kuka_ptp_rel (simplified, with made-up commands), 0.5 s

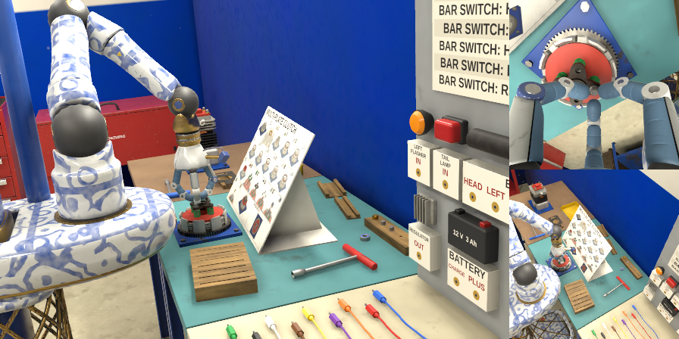R joints -95 46 -69 140 70 45 129, 303 166 891, 1 -1 -100, -92 -39 -1, 13, tips 0 -15 132, 13 7 133, -13 7 133. Torso joints 576. Base. Camera 104 -1188 1355, 24 93 -28, 96 -28 -9

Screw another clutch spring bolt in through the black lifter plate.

PTP_REL {A1 10.11, A2 -11.11, A3 -5.08, A4 -8.67, A5 -21.92, A6 4.67, A7 -36.48}
GRIP(17.9)
SET_thumb({thumb_x 0.0, thumb_y -1.9, thumb_z 0.1})
SET_index({index_x 2.4, index_y 1.2, index_z 0.1})
SET_middle({middle_x -1.9, middle_y 0.8, middle_z 0.0})
SET_torso({t1 1.3})
